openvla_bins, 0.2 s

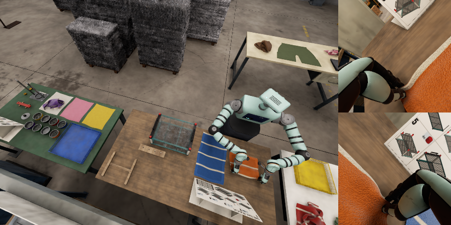R 570 517 1218, -2 53 85, -30 81 -51, 1, tips 13 25 105, 18 40 105, 2 37 105. L 776 583 1184, -2 53 85, 30 -81 51, 0, tips 13 -30 105, 18 -42 106, 2 -39 106. Base. Camera 2125, 2 -53 -85

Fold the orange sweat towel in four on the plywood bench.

125 137 123 128 128 128 0 128 128 128 128 128 128 128 128 128 125 137 123 128 128 128 2 128 128 128 128 128 128 128 128 128 128 128 128
